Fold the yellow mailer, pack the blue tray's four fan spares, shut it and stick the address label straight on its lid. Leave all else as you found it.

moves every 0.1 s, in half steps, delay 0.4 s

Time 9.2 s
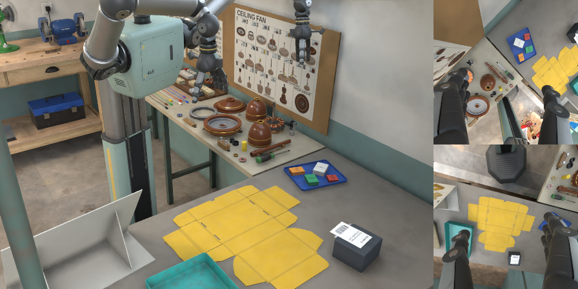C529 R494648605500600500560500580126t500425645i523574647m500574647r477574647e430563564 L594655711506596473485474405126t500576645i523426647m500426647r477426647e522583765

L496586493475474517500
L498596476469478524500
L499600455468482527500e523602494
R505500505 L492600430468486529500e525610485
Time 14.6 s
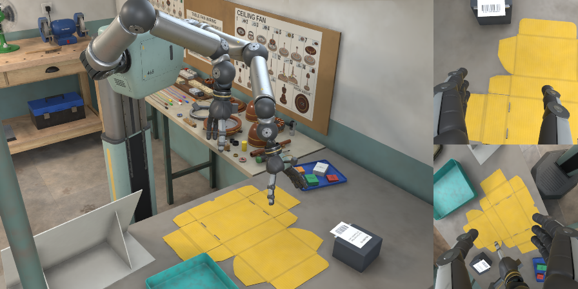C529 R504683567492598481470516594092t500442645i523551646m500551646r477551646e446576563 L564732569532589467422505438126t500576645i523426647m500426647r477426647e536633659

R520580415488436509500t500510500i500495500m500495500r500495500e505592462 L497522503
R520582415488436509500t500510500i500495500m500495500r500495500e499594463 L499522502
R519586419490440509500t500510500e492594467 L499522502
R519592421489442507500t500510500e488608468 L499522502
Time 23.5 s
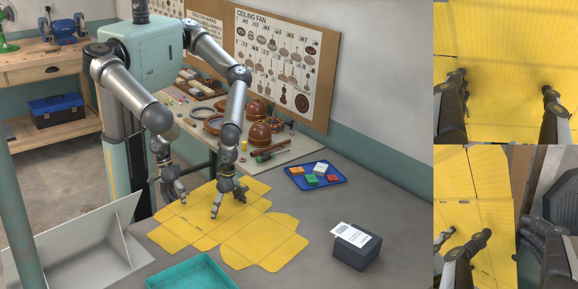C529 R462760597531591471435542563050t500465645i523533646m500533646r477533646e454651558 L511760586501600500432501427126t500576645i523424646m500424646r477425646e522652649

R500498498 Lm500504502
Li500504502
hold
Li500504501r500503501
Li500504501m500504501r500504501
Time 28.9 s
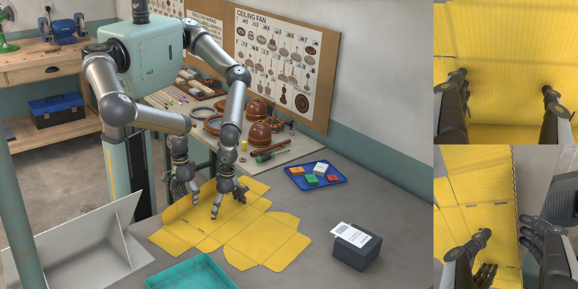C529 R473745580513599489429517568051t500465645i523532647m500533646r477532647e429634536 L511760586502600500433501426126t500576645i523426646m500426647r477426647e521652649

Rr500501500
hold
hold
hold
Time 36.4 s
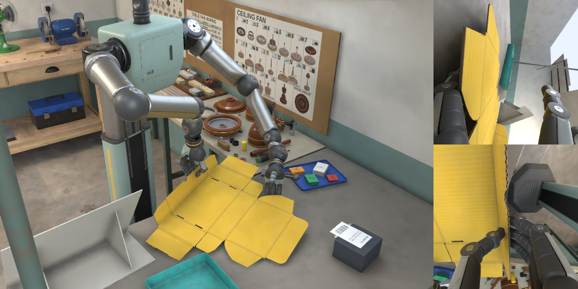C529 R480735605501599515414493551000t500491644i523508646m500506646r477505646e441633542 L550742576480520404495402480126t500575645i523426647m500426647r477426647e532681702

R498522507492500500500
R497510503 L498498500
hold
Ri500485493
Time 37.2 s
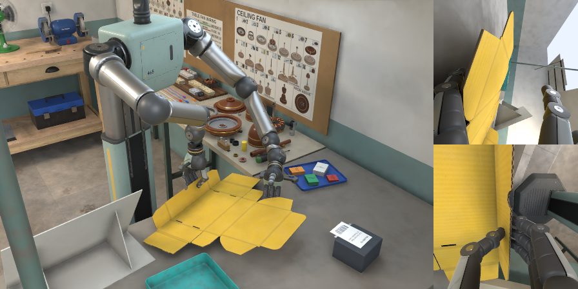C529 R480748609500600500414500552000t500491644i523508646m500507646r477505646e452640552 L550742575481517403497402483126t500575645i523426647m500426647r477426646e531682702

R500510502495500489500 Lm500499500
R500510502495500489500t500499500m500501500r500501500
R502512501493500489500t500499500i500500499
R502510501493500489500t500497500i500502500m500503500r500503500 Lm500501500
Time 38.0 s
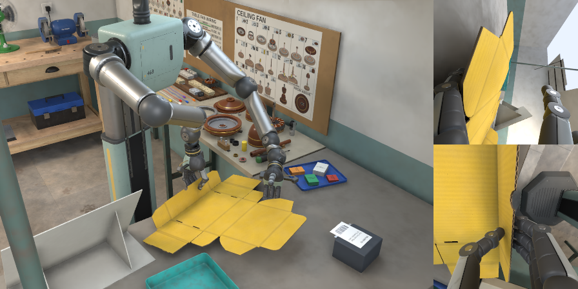C529 R482751609511599493415513551003t500489644i523511647m500509647r477507646e453643553 L550742575481517403496402483126t500575645i523426647m500425646r477426646e531682701

R500510502493500489500t500488500i500511500m500513500r500513500
R500510502493500489500t500488500i500511500m500512500r500513500
R500510502493500489500t500487500i500512500m500512500r500513500
R500508502493500489500t500487500i500512500m500512500r500512500 Lr500501500
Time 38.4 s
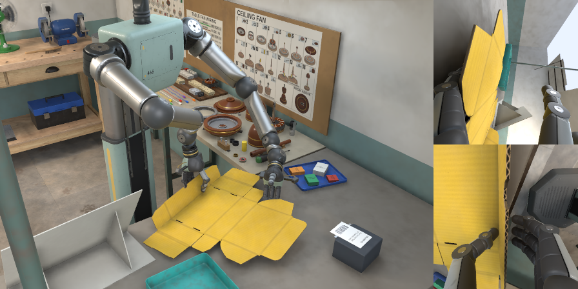C529 R482754609520597488417523551029t500475645i523523646m500522647r477521647e454646555 L550742575481517403496402483126t500575645i523426647m500426646r477425647e531682701

R500508502493500489500t500487500i500512500m500512500r500512500
R500510500493502489500t500490500i500510500m500510500r500510500 Lr500501500
R500516500496502493500
R500522500499500496500 Lr500501500
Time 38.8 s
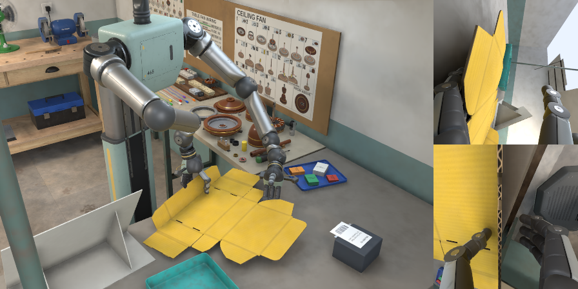C529 R483756609527595483419532550056t500462645i523536647m500536647r477536647e456649558 L550742575481517403496402483126t500575645i523426647m500426646r477425647e531682701

R498524500
R496520501
R499514502
R496510501e491510496 Lr500501500
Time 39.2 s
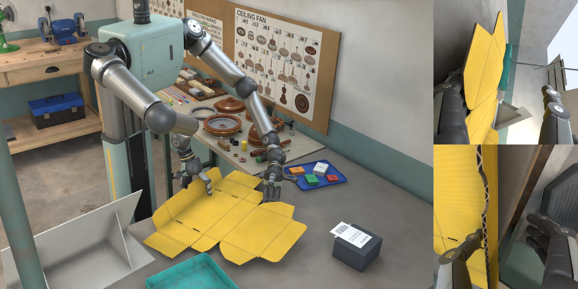C529 R484760609532593480421537549075t500453645i523545647m500545647r477545647e456653560 L550742576481517403496402483126t500575645i523426647m500426646r477426647e531682701

Rt500501500e490508494
hold
R500504500t500503501
Rt500504501
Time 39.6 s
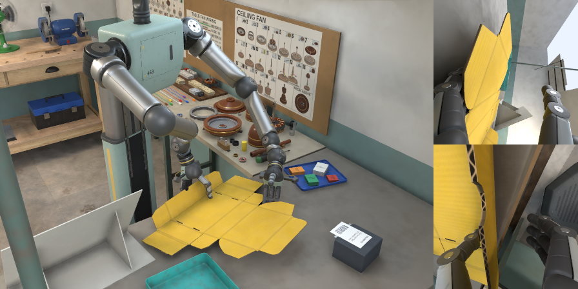C529 R484763609533592480422539549077t500450645i523546647m500545647r477546647e455655560 L550742576481517403496402483126t500575645i523426647m500426646r477425646e531682701

Lt500507497
Lt500515492
Rt500504501 Lt500518489
Rt500505501 Lt500514490
hold
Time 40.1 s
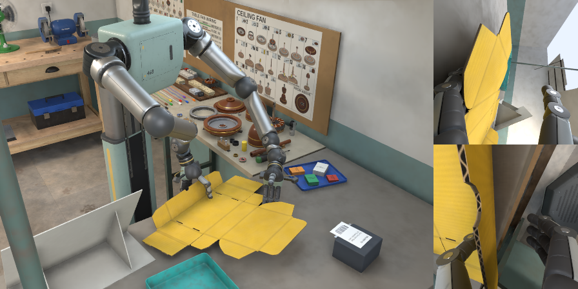C529 R484763609533592479422539549077t500450645i523546647m500545647r477546647e454656560 L550742576481517403496402483126t500576645i523426647m500426646r477425646e531682701

hold
Rt500505500
Rt500506500
hold
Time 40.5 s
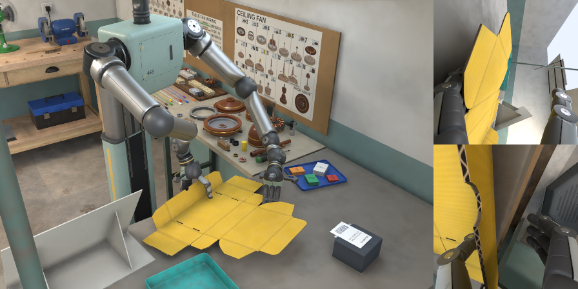C529 R484763609533592479422539549077t500451645i523546647m500545647r477546647e454656560 L550742576481517403496402483126t500592635i523426647m500426646r477425646e531682701

hold
R496510501 L495494472498512500500
R496516501 L492488451494522501500
Rt500507501 L490472469490518502500
Rt500509501 L492462508486510503500
Rt500511501 L500452531483506504500
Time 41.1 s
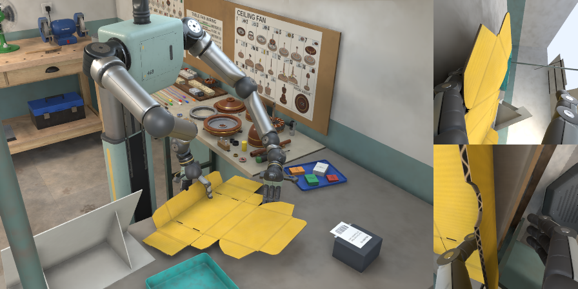C529 R484763609534592479422540549076t500451645i523546647m500545647r477546647e454656560 L550742575479517404496402483126t500595633i523426647m500426646r477425646e531681697

L502448539481506507500
Rt500512501 L500458533485504506500
Rt500513501 L500478515
Rt500514501 L499494502499502502500
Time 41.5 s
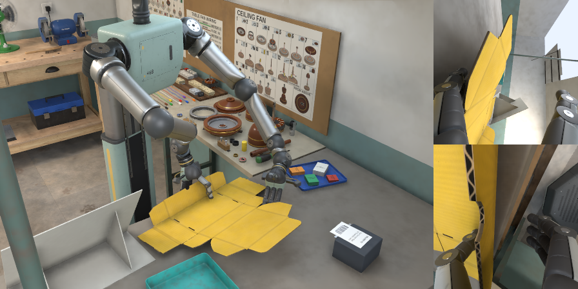C529 R484763609535591479423541548080t500448644i523546647m500545647r477546647e454656560 L548736572468508406497400492126t500595633i523426647m500426646r477423645e531680694

Rt500515501
Rt500516501
R498498500500500500500t500517501 L498498500500500500500
Rt500517501
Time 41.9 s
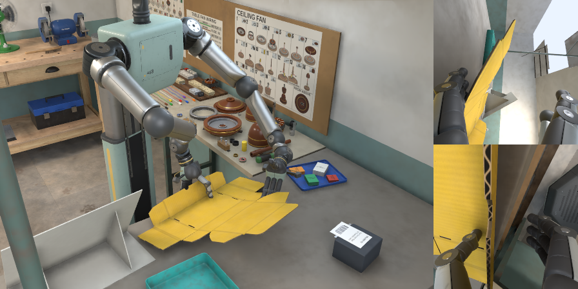C529 R484763610536591478423542548080t500448644i523546647m500545647r477546647e454657560 L548729577466499406500400501126t500595633i523426647m500426646r477422645e532680698

Rt500515501
Rt500512500
hold
R494508501t500511500
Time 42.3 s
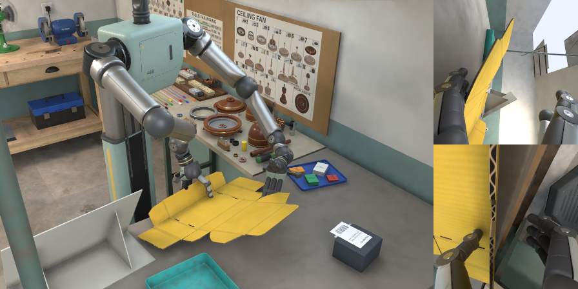C529 R484762609538589477424545548075t500453645i523546647m500545647r477546647e454657561 L549729577466499406500400501126t500595633i523426647m500426646r477423645e532680698

R497514503507500511500t500510500 L496488509497502503500
R497522503511500518500 L493472520491504506500
R497524503511500518500 L488462532485508508500
Rt500511500 L479460538482510509500
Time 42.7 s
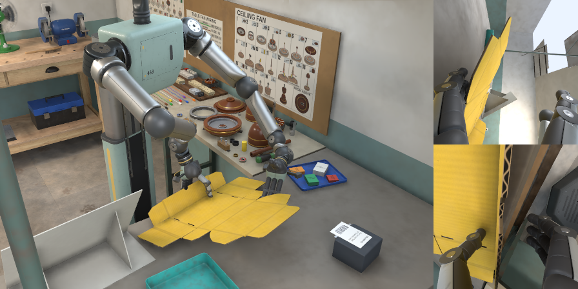C529 R484762609538590477424544548073t500454646i523546647m500545647r477546647e454657561 L548729577466499406500400501126t500595633i523426647m500426646r477423645e532680698

L473464540484508508500
Rt500513500 L466470537487510507500
L459480535493512504500
Rt500513500 L452488531499512502500
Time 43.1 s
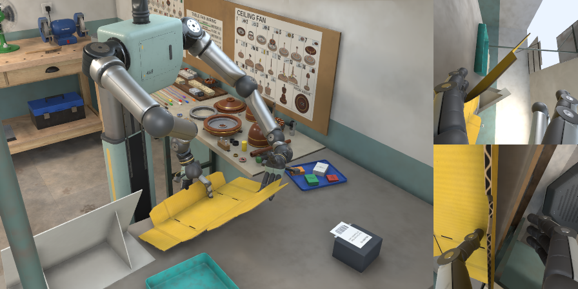C529 R484763610534592479423540549077t500451645i523546647m500545647r477546647e454656560 L545722583461488409505401511126t500595633i523426647m500426646r477421644e532681704

L450500521504512499500
L450514513510512498500
L456532490531512500500
L460550465559514504500
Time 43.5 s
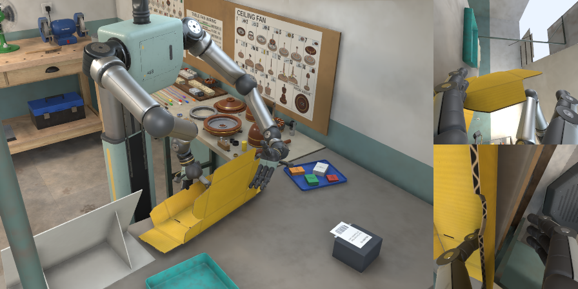C529 R484763610534592479423540549076t500452645i523546647m500545647r477546647e454656560 L537718591455482413508402516126t500595633i523426647m500426646r477421644e532681712

Rt500512501 L468554455573516504500
L472556455577518503500
L474554461573522504500
L472550470565524504500
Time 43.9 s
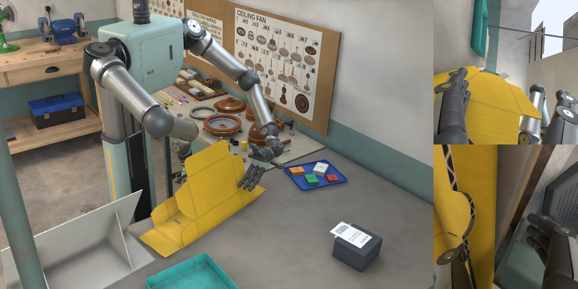C529 R485764610533592480422538550075t500453644i523546647m500545647r477546647e454656560 L527725589446502416509401492126t500595633i523426647m500426646r477428647e537675711

L467546477557524498500
L460544481553526491500
L462536489540522488500
L466528496522514490500m500494498
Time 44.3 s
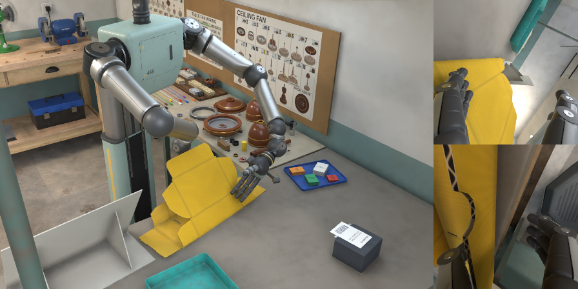C529 R485764610533592480422538550075t500453645i523546647m500545647r477546647e454656560 L522737581433540437507419441126t500595633i523426647m500426646r477431648e541664688

R497514503 L474524504m500495498
Rt500511501 L479520507500500500500
L481518507499498502500m500495498
L481518507r500493498
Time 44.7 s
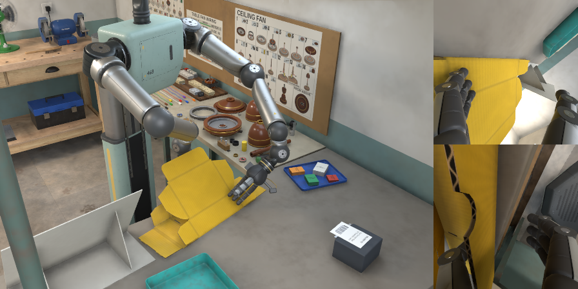C529 R485764609533592480422538549075t500453645i523546647m500545647r477546647e454656560 L518743578430561463491440420126t500595633i523428647m500432648r477436649e534654664

Lt500499501
Lt500494504
Lt500489508
Rt500511501 Lt500487509
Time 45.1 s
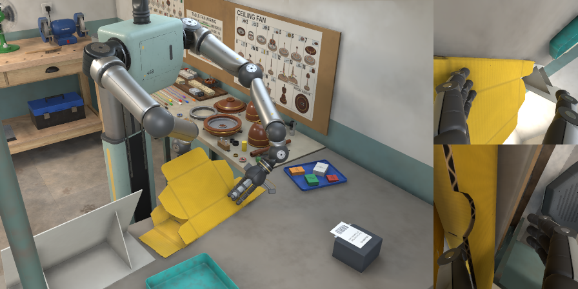C529 R485764610533592480422538550075t500453645i523546647m500545647r477546647e454656560 L518744578430563465489442419126t500595633i523429648m500433648r477437649e533654662

Lt500487509r500494499
Lt500489507
Lt500492504
hold
hold
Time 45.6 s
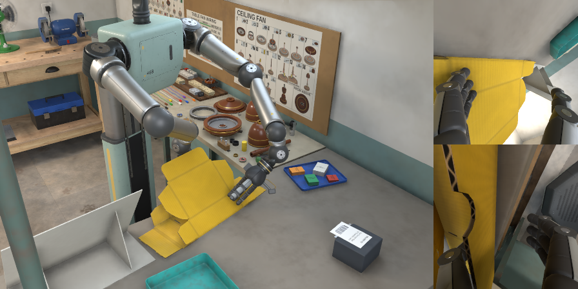C529 R485764610533592480422539550075t500453645i523546647m500545647r477546647e454656560 L518744578430563465488443419126t500585640i523430648m500433648r477437649e533654663

Rt500510501
hold
hold
hold
hold
